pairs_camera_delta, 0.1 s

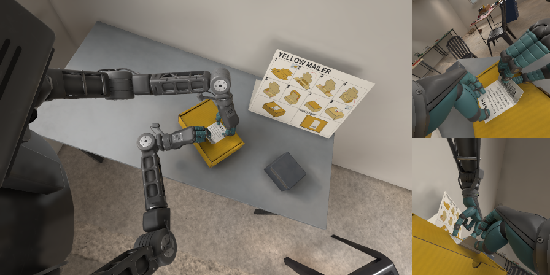R -4 -9 862, 79 6 62, 60 -33 -73, 13, tips 15 33 124, 24 61 125, 6 61 125, -10 41 66. L 67 -41 906, -14 32 94, -56 -81 19, 36, tips 15 -21 124, 24 -73 126, 7 -72 125, -10 -40 66. Base. Camera 913, 14 -34 -93

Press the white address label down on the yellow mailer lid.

R: position x=-1 y=+1 z=+0 grip=+1 thumb thumb_x=+0 thumb_y=+0 thumb_z=+0 index index_x=+0 index_y=+0 index_z=+0 middle middle_x=+0 middle_y=+0 middle_z=+0 ring ring_x=+0 ring_y=+0 ring_z=-1 | L: position x=-3 y=+2 z=+6 rotation rx=+0.4 ry=-0.7 rz=+0.3 grip=+3 thumb thumb_x=+0 thumb_y=+0 thumb_z=+0 index index_x=+1 index_y=+0 index_z=+0 middle middle_x=+0 middle_y=-5 middle_z=+2 ring ring_x=+0 ring_y=+0 ring_z=+0 | base forward=+0 left=+0 turn_left=+0.0
